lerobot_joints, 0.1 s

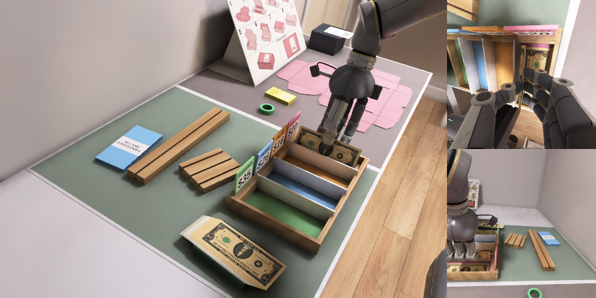R joints 48 23 2 104 -8 79 18, 426 -296 78, 2 32 -95, -7 -94 -33, 0, tips 0 -10 174, 30 11 178, 0 12 178, -30 11 178. Torso joints 599. Camera 330 522 602, 33 -73 -60, -87 -48 10
{"j1.pos": 48.3, "j2.pos": 23.2, "j3.pos": 1.6, "j4.pos": 103.7, "j5.pos": -7.9, "j6.pos": 78.9, "j7.pos": 17.9, "grip.pos": 0, "thumb_x.pos": 0.0, "thumb_y.pos": -10.1, "thumb_z.pos": 174.3, "index_x.pos": 30.3, "index_y.pos": 10.6, "index_z.pos": 177.9, "middle_x.pos": 0.0, "middle_y.pos": 11.9, "middle_z.pos": 177.7, "ring_x.pos": -30.3, "ring_y.pos": 10.6, "ring_z.pos": 178.0, "t1.pos": 599.2}

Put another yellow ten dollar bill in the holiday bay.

{"j1.pos": 48.3, "j2.pos": 23.2, "j3.pos": 1.6, "j4.pos": 103.7, "j5.pos": -7.9, "j6.pos": 78.9, "j7.pos": 17.9, "grip.pos": 17, "thumb_x.pos": 0.0, "thumb_y.pos": -32.1, "thumb_z.pos": 176.3, "index_x.pos": 30.3, "index_y.pos": 25.6, "index_z.pos": 177.9, "middle_x.pos": 0.0, "middle_y.pos": 27.9, "middle_z.pos": 177.7, "ring_x.pos": -30.3, "ring_y.pos": 25.6, "ring_z.pos": 178.0, "t1.pos": 599.2}
